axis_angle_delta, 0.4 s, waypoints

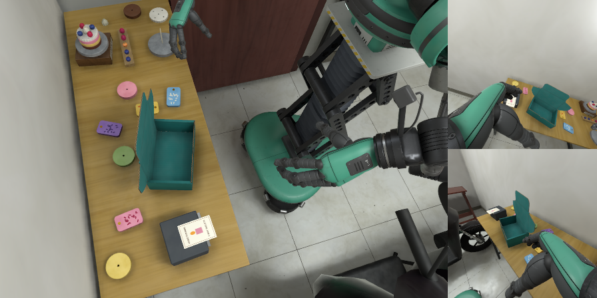R 474 -185 1016, -28 51 -81, 88 47 0, 96, tips 15 -12 123, 21 106 124, 4 106 125, -13 107 122, -28 104 102. L 416 311 1244, 23 -71 -66, -91 -40 12, 96, tips 15 12 123, 21 -106 124, 4 -106 125, -13 -107 122, -28 -104 102. Base. Camera 678 489 1792, -19 -36 -91, -94 34 6

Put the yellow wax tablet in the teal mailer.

right position: 0.0 0.0 0.0
left position: 0.0 0.0 0.0
base: 7.7 -0.5 -1.2
